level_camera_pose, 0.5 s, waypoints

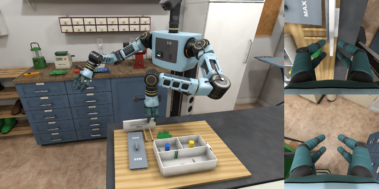R -404 427 951, -50 77 -40, -63 0 78, 30, tips 19 -23 131, 19 23 131, -19 24 131, -19 -23 131. L 44 486 707, 0 100 0, -18 0 98, 29, tips 19 23 131, 19 -23 131, -19 -23 131, -19 22 131. Base. Camera 571, 0 45 89, 100 0 0
R399607488450577460437500578030t500500500i500500500m500500500r500500500 L511621427500600500482500598029t500500500i500500500m500500500r500500500 B500500500

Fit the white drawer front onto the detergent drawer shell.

L511623427500600500482500598027t500498500i500503500m500503500r500497500
